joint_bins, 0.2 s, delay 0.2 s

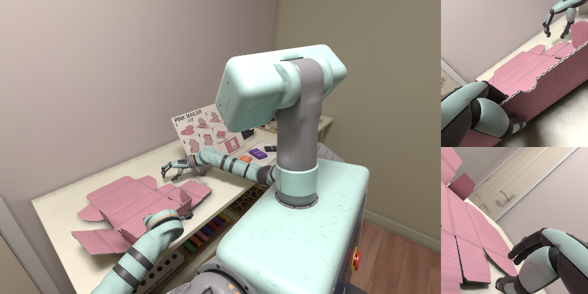R joints 43 33 -14 70 103 -49 -43, 664 -184 40, 39 41 -82, 56 60 57, 31, tips 12 17 105, 17 61 106, 3 61 105. L joints 49 35 -57 126 44 -110 120, 454 38 41, 18 -21 -96, -98 -5 -18, 0, tips 13 -36 103, 18 -45 105, 6 -46 104. Torso joints 217. Base. Camera -26 303 632, 55 -69 -47, -78 -62 0

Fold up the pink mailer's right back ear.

129 125 125 128 123 132 130 99 128 128 128 128 128 128 128 128 128 128 128 129 128 129 127 128 0 128 128 128 128 128 128 128 128 128 128 128 128 128
